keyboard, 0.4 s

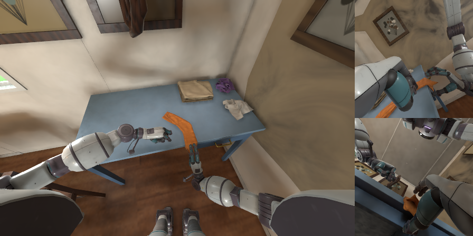R 92 768 333, -20 -24 95, 5 -97 -24, 99, tips 21 -2 153, 30 118 155, 6 118 155. L -54 666 349, 56 82 11, -80 57 -17, 0, tips 30 -55 100, 26 -60 154, 8 -55 93. Base. Head 0 52. Camera 1542, 0 79 61, 100 0 0

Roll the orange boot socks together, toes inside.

R> r9 x7 thumb 0 4 0 index 0 -3 0 middle 0 -2 0
